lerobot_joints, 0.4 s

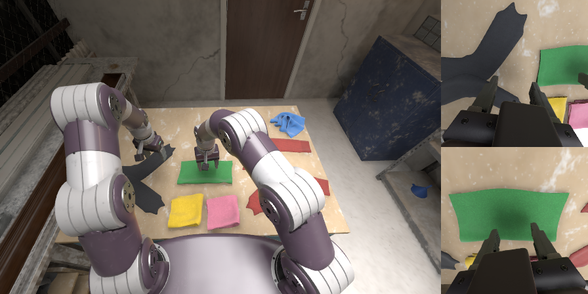R joints -31 47 20 73 0 40 20, 470 56 888, -1 0 -100, 19 -98 0, 62. L joints 12 31 17 97 2 32 -25, 478 272 956, 7 -1 -100, -20 -98 -1, 62. Torso joints 736. Base. Head 0 52. Camera 19 2 1605, 62 0 -79, 0 -100 0
{"right_j1.pos": -30.8, "right_j2.pos": 47.0, "right_j3.pos": 20.1, "right_j4.pos": 72.9, "right_j5.pos": 0.2, "right_j6.pos": 40.2, "right_j7.pos": 20.0, "right_grip.pos": 66, "left_j1.pos": 11.9, "left_j2.pos": 30.7, "left_j3.pos": 16.5, "left_j4.pos": 96.5, "left_j5.pos": 2.4, "left_j6.pos": 32.3, "left_j7.pos": -25.3, "left_grip.pos": 66, "t1.pos": 736.3, "forward.pos": 0.0, "left.pos": 0.0, "turn_left.pos": 0.0, "pan.pos": 0.0, "tilt.pos": 51.9}

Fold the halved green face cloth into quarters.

{"right_j1.pos": -31.6, "right_j2.pos": 49.5, "right_j3.pos": 19.2, "right_j4.pos": 70.3, "right_j5.pos": -0.2, "right_j6.pos": 41.2, "right_j7.pos": 31.4, "right_grip.pos": 66, "left_j1.pos": 13.7, "left_j2.pos": 30.5, "left_j3.pos": 16.5, "left_j4.pos": 96.4, "left_j5.pos": 2.8, "left_j6.pos": 31.7, "left_j7.pos": -16.2, "left_grip.pos": 66, "t1.pos": 736.3, "forward.pos": 0.0, "left.pos": 0.0, "turn_left.pos": 0.0, "pan.pos": -0.1, "tilt.pos": 51.9}
